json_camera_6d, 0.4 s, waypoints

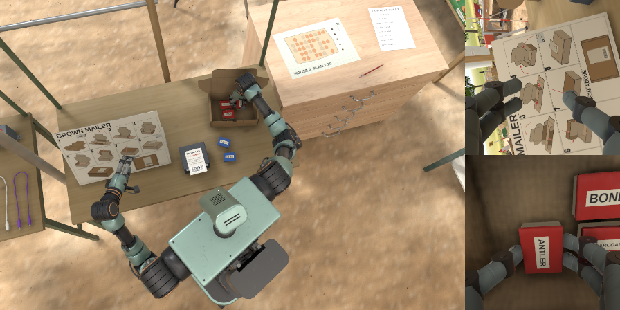R 40 -259 1744, -6 22 97, -100 6 -8, 38, tips 0 -28 145, 12 27 146, -12 27 146. L -408 38 1390, 13 -65 75, -20 72 66, 44, tips 0 31 145, 12 -30 147, -12 -30 146. Base. Camera 1601, 6 -32 -95
{"right": {"position": [0.040, -0.259, 1.744], "rotation": [0.075, 0.973, -0.219, -0.995, 0.059, -0.079], "gripper": 0.038, "thumb": [0.000, -0.028, 0.145], "index": [0.012, 0.027, 0.146], "middle": [-0.012, 0.027, 0.146]}, "left": {"position": [-0.408, 0.038, 1.390], "rotation": [0.971, 0.237, 0.036, -0.201, 0.724, 0.660], "gripper": 0.044, "thumb": [0.000, 0.031, 0.145], "index": [0.012, -0.030, 0.147], "middle": [-0.012, -0.030, 0.146]}, "base": [0.000, 0.000, 0.000]}

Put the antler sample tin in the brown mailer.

{"right": {"position": [0.039, -0.253, 1.758], "rotation": [0.075, 0.973, -0.217, -0.995, 0.059, -0.079], "gripper": 0.023, "thumb": [0.000, -0.015, 0.141], "index": [0.012, 0.016, 0.143], "middle": [-0.012, 0.018, 0.144]}, "left": {"position": [-0.407, 0.039, 1.390], "rotation": [0.971, 0.238, 0.037, -0.202, 0.723, 0.660], "gripper": 0.044, "thumb": [0.000, 0.031, 0.145], "index": [0.012, -0.030, 0.146], "middle": [-0.012, -0.030, 0.146]}, "base": [0.000, 0.000, 0.000]}
